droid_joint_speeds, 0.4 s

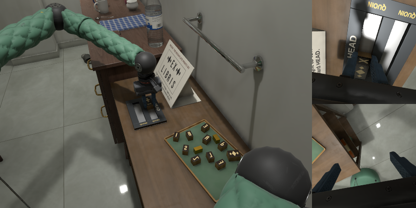R joints 94 37 -86 88 93 -96 51, 870 -175 219, 0 0 -100, 0 -100 0, 110. L joints 95 74 -107 112 86 -78 -35, 667 477 30, 0 0 -100, -96 -28 0, 29. Torso joints 493. Camera 741 -351 711, -4 77 -64, 100 0 -7

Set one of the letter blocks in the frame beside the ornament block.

[0.00, 0.00, 0.00, 0.00, 0.00, 0.00, 0.00, 0.00, 0.00, 0.00, 0.00, 0.00, 0.00, 0.00, 0.00, 0.61, 0.000]
